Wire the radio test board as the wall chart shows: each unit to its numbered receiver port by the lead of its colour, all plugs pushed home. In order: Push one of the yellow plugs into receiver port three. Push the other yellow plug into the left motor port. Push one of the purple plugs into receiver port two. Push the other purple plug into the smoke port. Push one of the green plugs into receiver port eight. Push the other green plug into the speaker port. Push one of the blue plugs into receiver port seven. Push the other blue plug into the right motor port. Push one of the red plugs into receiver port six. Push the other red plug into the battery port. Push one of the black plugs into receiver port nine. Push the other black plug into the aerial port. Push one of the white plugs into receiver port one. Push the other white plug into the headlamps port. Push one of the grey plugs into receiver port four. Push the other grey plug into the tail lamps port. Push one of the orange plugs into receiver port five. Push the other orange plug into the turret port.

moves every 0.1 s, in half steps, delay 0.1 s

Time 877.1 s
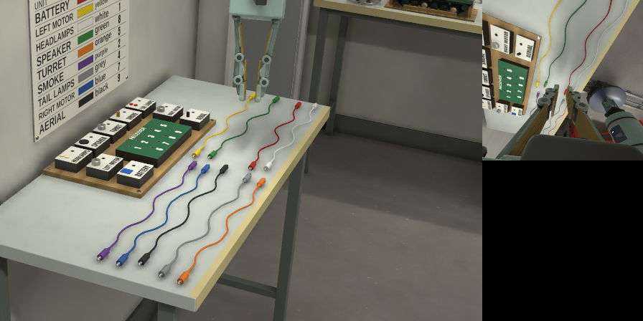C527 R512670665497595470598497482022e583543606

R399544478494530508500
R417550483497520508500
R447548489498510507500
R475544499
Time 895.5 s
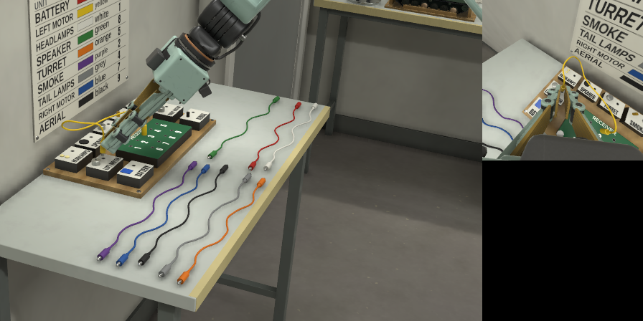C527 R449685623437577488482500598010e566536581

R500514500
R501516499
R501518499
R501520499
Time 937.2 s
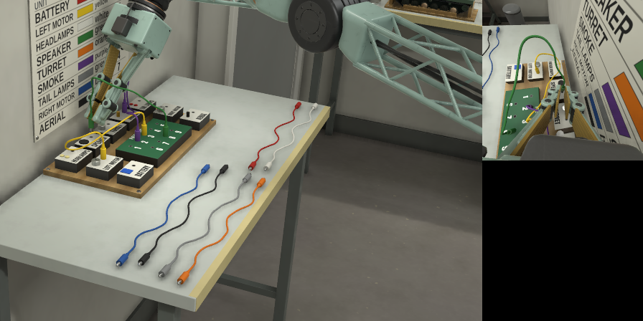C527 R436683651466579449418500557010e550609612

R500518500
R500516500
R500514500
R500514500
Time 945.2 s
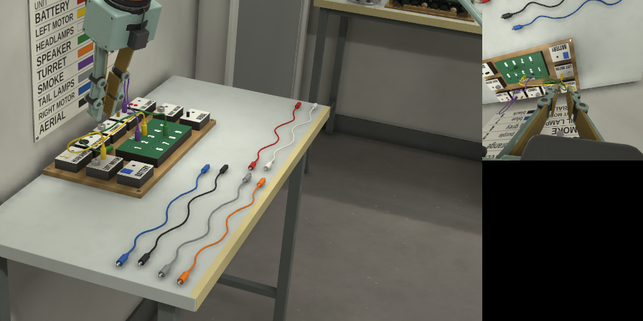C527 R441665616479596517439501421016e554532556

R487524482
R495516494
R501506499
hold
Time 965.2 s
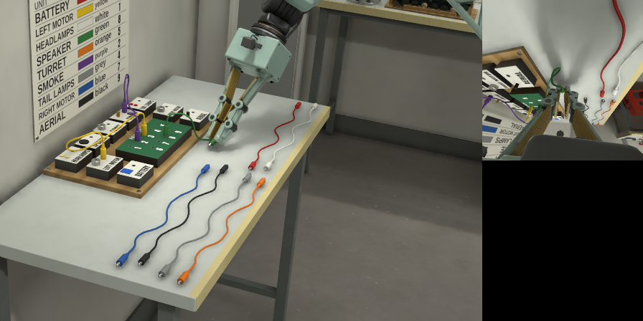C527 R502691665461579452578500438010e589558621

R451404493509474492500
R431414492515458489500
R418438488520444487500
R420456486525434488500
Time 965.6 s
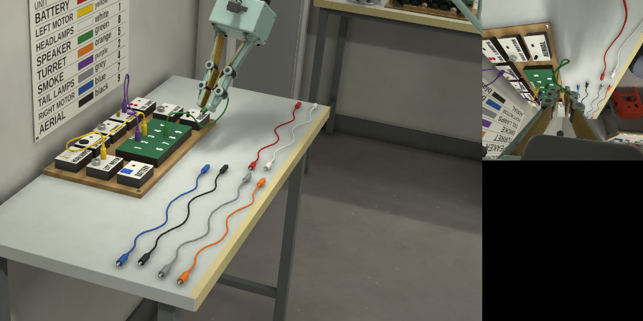C527 R492671663476585453590501456010e577561615

R420470483529432493500
R424478482531432496500
R429486478533432500500
R432492478532430503500
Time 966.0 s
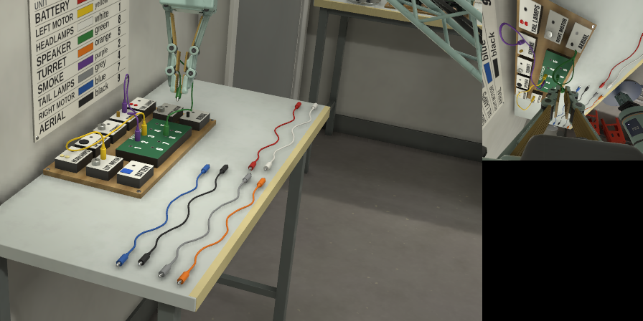C527 R478665661498593464600501497010e561572608

R436494477534430507500
R439498477532430511500
R442496477532432517500
R443496479530432521500
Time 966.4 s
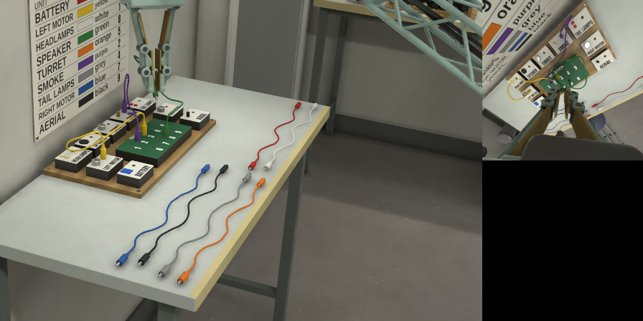C527 R463663655507599489585500552010e550567591

R447494478527432527500
R453496481524432529500
R457496482518432532500
R461500484513434532500
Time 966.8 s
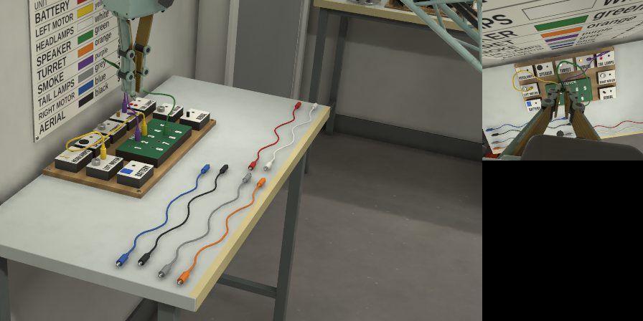C527 R452663651491599505550500587010e554548580

R465504488508440530500
R469506493504444529500
R471508494501446528500
R472512496499448528500
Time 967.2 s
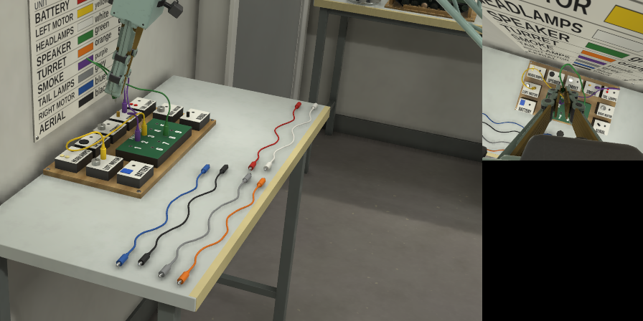C527 R445664648470595503508499600010e560542581

R473516497494450527500
R474518502493450525500
R473524503490450525500
R477536505489450526500
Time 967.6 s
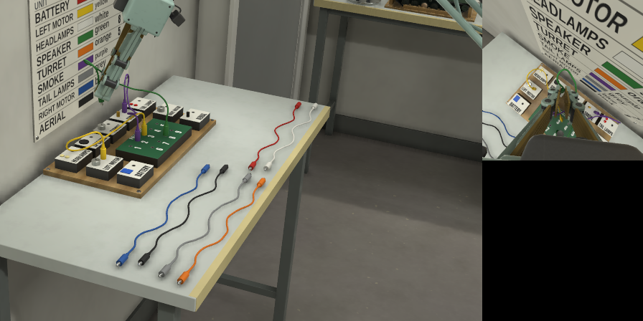C527 R439667648457589488472499596010e560550590

R481546503489456524500
R490554504491474517500
R496550501
R499536501
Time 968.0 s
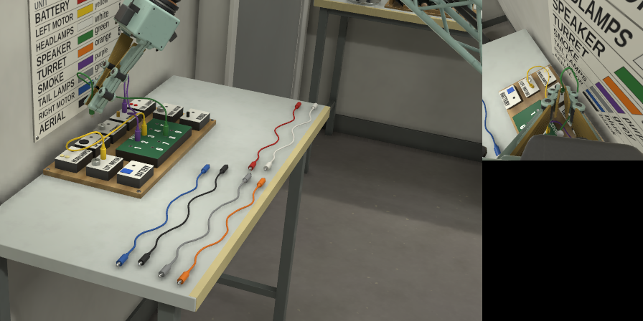C527 R436676648452583471449500586010e558564599

R501518501
hold
hold
hold
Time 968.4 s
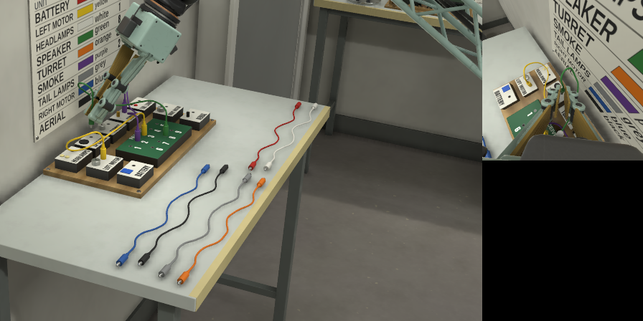C527 R436680648451582471449500586010e558564600

R500510500
R500518500
R499522499
R500518500
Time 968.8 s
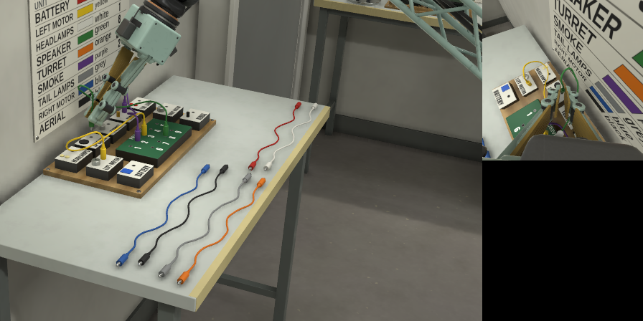C527 R436682648451582471449500586010e558566600

R500516500
R500516500
R500514500501500499500
R499512501
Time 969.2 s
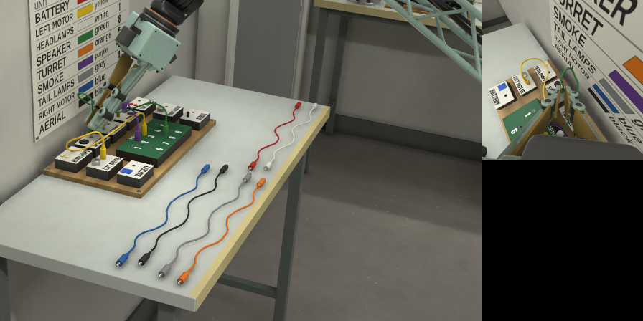C527 R436685648451582471449500586010e557567600

R500516500
R500520500
R500522500
R500522500
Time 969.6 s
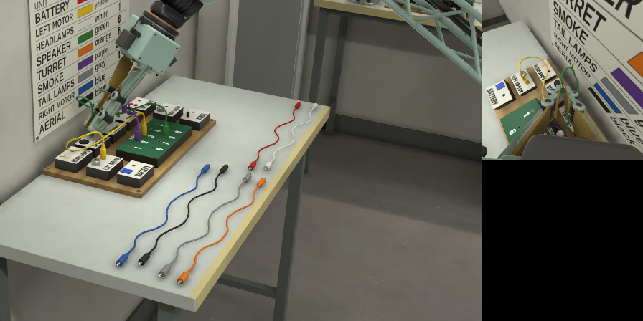C527 R436687648451582471449500586010e557568601

hold
hold
R501504499
R501498499
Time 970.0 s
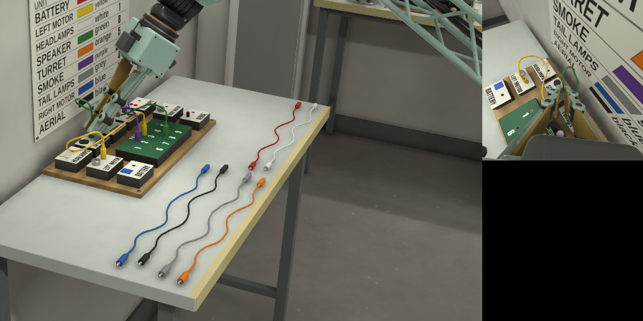C527 R436688648451582471449500586010e557569601

R501496499
hold
hold
R503502500
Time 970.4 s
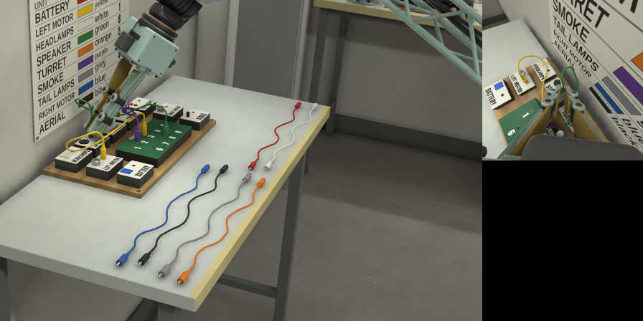C527 R436688648451583472449500586010e556568600

R503508500
hold
hold
R501504499
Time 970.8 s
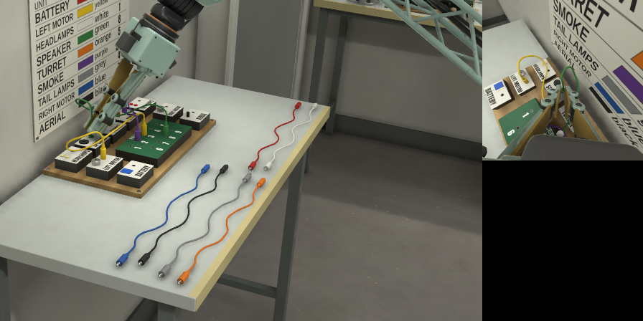C527 R436688648451582471449500586010e557568601

R501500499499500499510
R501498499499500499508
R503494500
R511478506
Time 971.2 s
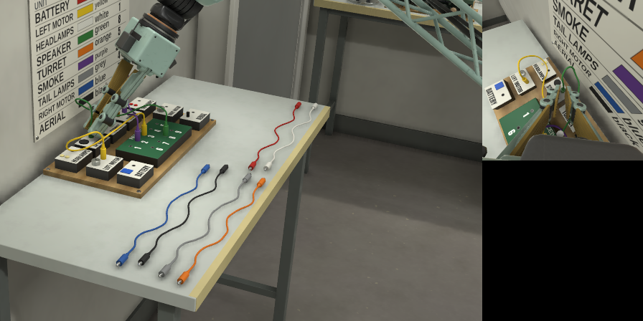C527 R436688648451582471449500586019e557569601

R522462515
R536436522501498499500
R547422525503496494500
R556414517511488482500
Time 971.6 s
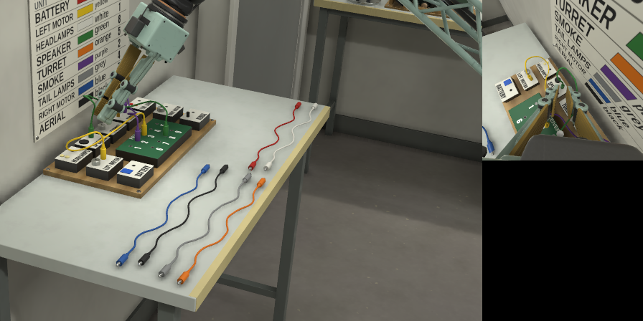C527 R443676652452583472449499586018e562560601

R561420507520480468504
R562442482530474456500
R564466461536470448500
R561484439542470448500
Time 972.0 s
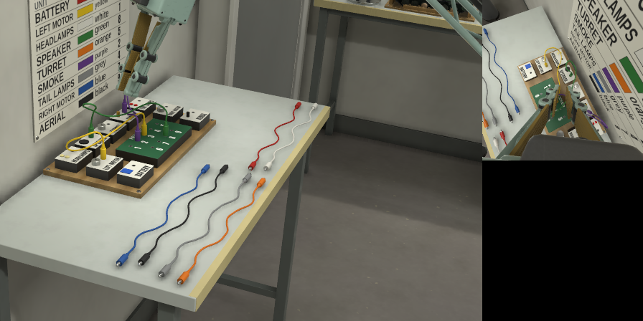C527 R456663650478596483435499576022e561550591

R563494435545470448500
R563498429549468450500
R563504429552468453500
R566510427553470457500
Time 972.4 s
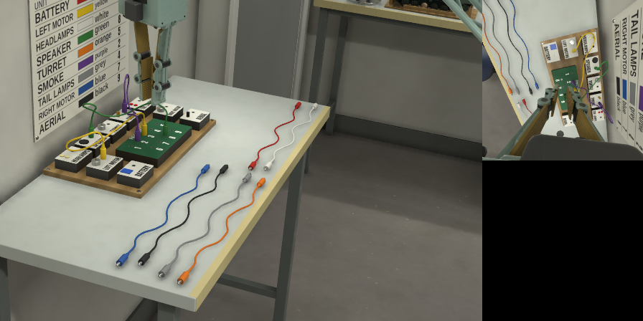C527 R470663636509599514419498559022e557536567

R567520428554470462500
R567536428553472466500
R566550430547476471500
R555562442535482479500
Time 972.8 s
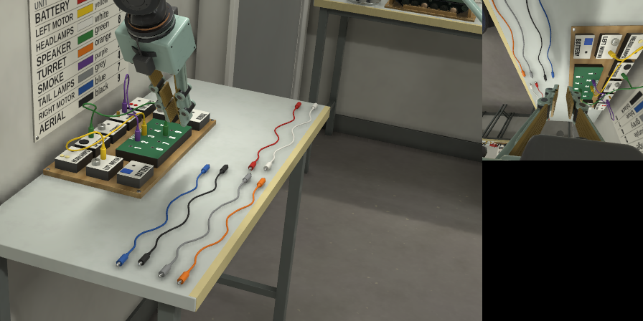C527 R484670621521583551409498541022e554527545

R542572457522488485500
R527568476510496491500
R512554489
R503534497
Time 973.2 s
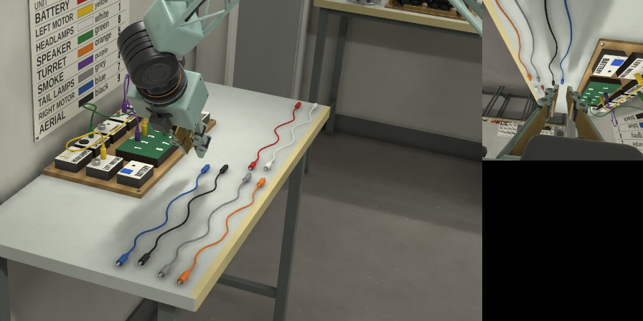C527 R490682616523576561407499536022e549531539

R499520499
R499508499
hold
hold
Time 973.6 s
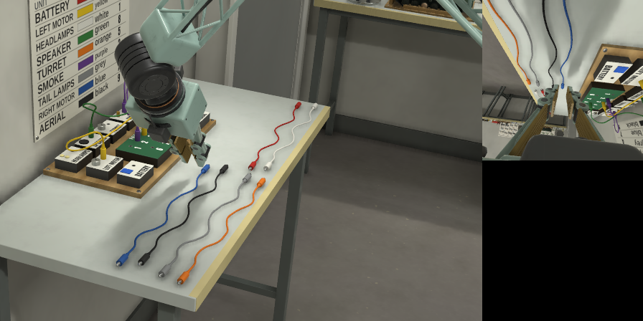C527 R490685615524576560407500537022e546534540

hold
R505502509507500496500
R510506520517498492500
R511518530530498489500
R515524538537498488500
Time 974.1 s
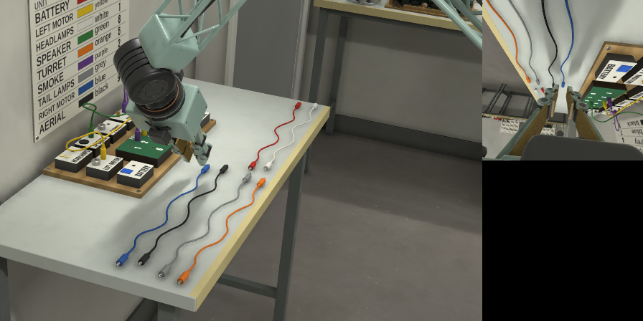C527 R492686618526571566407501536022e542539540

R514530539540496485500
R514532539540496485500
R509538527536498486500
R505538517530498489500
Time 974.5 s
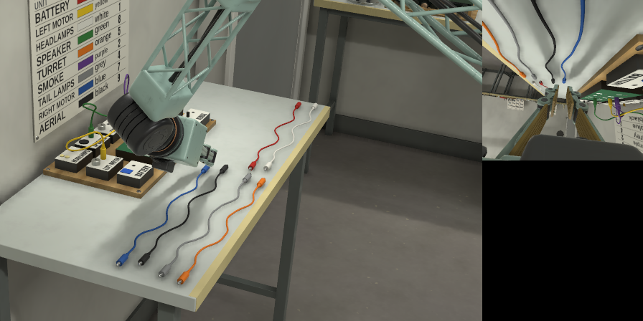C527 R494693626530549582406500535022e530555539

R503530506520498492500
R503522503511498498477
R501512501
hold
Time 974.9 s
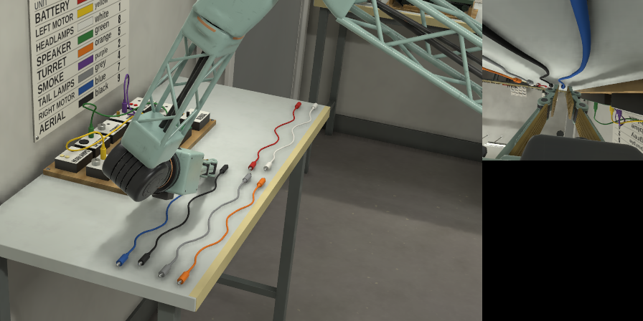C527 R495698628532538587406500534022e525564539

hold
hold
hold
hold
hold
